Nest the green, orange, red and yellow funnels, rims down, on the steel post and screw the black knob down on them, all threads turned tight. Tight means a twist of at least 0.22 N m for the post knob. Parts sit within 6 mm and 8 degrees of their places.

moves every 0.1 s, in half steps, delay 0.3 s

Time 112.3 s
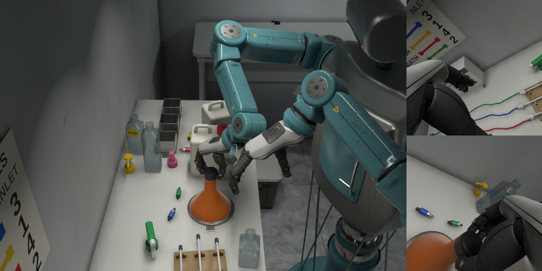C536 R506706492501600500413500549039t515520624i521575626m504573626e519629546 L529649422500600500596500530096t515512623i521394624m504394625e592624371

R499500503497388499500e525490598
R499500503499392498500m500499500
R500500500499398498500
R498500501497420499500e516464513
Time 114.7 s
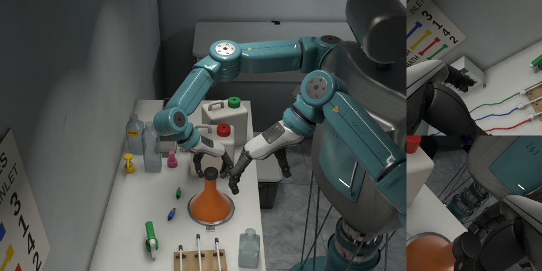C536 R506706492502600499598498518045t515517624i521577626m504577626e517645543 L529649422500600500596500530096t515512623i521394624m504394625e591624371

R498500501502446504500
R498500501501476502500
Re500490496
hold
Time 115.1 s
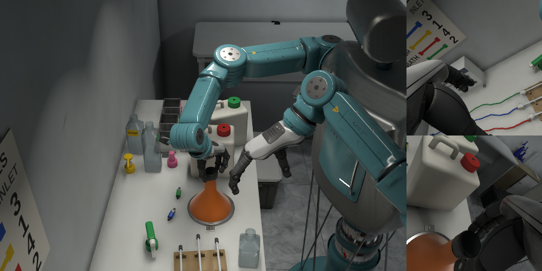C536 R506706492501600500562499578045t515517624i521577626m504577626e519642532 L529649422500600500596500530096t515512623i521394624m504394625e592624371

hold
R500498500500502500500t500501500i500498500m500498500
R500500500500504500500t500505500i500494500m500495500
Ri500494500m500494500
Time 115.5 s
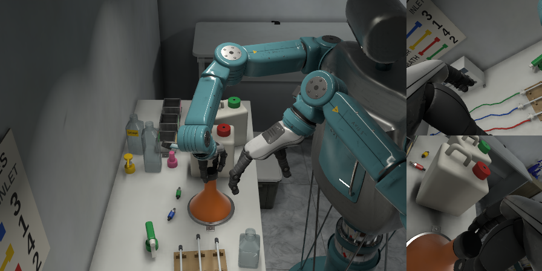C536 R506706492501600500553499585045t515517624i521577626m504577626e519641532 L529649422500600500596500530096t515512623i521394624m504394625e591624371

R500500500500502500500t500505500i500494500m500494500
R500500500500504500500t500504500i500498500m500494500
R500500500500508500500t500499500m500494500
R498500501500520500500t501504499i500495499m500499499
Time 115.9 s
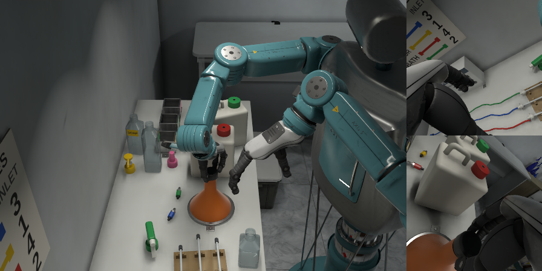C536 R506706492501600500555499584037t515520624i521573626m504573626e519641532 L529649422500600500596500530096t515512623i521394624m504394625e591624371

R497500499500536500500t501510498i499491498m500498498
R499500498500566500500t502516496i499488497m500496497
R500500500501594502500t502513497i499490497m500495498e493508537
R500500500500608500500t502513497i499489497
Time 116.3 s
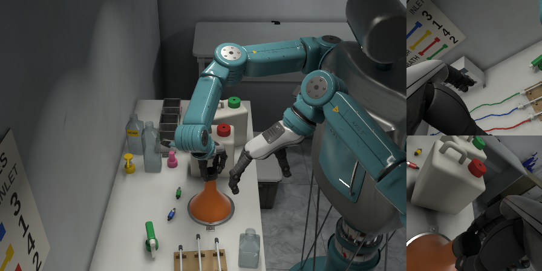C536 R506706493501600500561499579034t515521624i521571626m504569626e519642532 L529649422500600500596500530096t515512623i521394624m504394625e591624371

R500500500500610500500t502514497
R500500500500610500500e493502589
R500500500500610500500
R500500500500610500500e509488607
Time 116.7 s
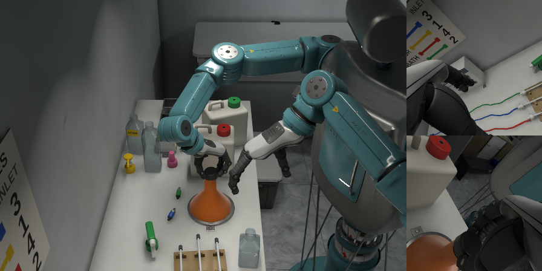C536 R506706492500600500595500530031t514523624i521570625m504569625e518644539 L529649422500600500596500530096t515512623i521394624m504394625e592624371

R501500502500610500500
R501500502500610500500
R500500500500608500500e524472585
R500500500498598501500
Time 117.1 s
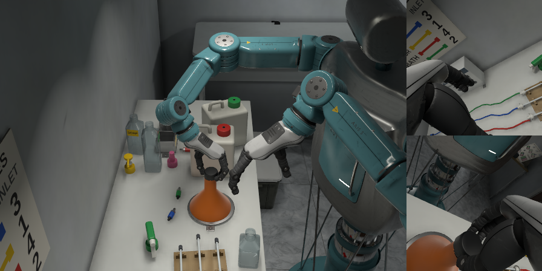C536 R506706492500600501587501451031t514523624i521570625m504568625e518643559 L529649422500600500596500530096t515512623i521394624m504394625e592624371

R500500500498586501500e520448539
R502500499500576500500
R502498499500566500500
R503500501499558498500e509452494
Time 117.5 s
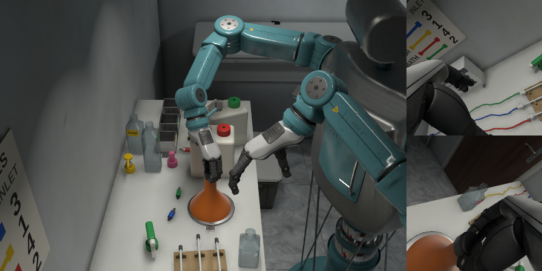C536 R506706493500600501528501404031t514523624i521570625m504568625e523638577 L529649422500600500596500530096t515512623i521394624m504394625e591624371

R503500501499554498500e504484500
R504500498500556500500e501522513 Le500500500
R504500498502570499500t505515497e495558519
R502500499500584500500e489566500
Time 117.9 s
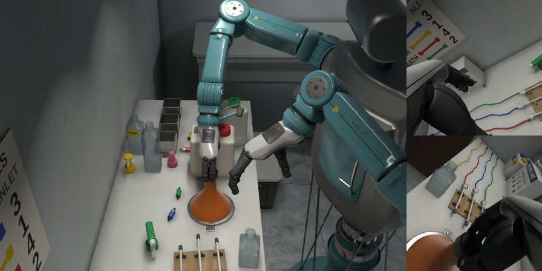C536 R506706493500600501479501402030t513523624i521570625m504568625e525626578 L529649422500600500596500530096t515512623i521394624m504394625e592624371

R500500500501596502500 Le496508500
R502498499501604502500
R501498497501610502500
R501498497503612501500e472514399
